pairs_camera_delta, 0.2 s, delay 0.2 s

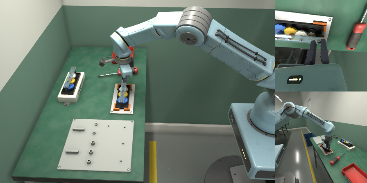R -62 -64 1130, 0 76 65, -28 -62 73, 13. Base. Camera 741, 0 -76 -65

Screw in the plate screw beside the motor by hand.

position x=-4 y=+2 z=-3 rotation rx=+0.1 ry=-39.1 rz=-33.0
